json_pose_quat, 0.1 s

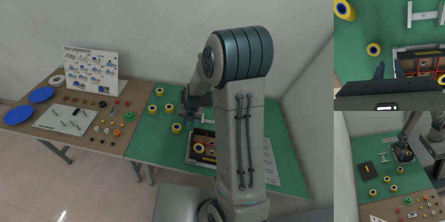R 477 129 923, 0 0 -100, -6 -100 0, 27. Base. Camera 0 163 1570, 64 11 -76, 17 -99 0
{"arm": {"position": [0.477, 0.129, 0.923], "rotation": [0.001, 1.000, -0.031, 0.001], "gripper": 0.027}, "base": [0.000, 0.000, 0.000]}

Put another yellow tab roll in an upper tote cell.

{"arm": {"position": [0.496, 0.160, 0.902], "rotation": [-0.001, 1.000, -0.030, 0.003]}}
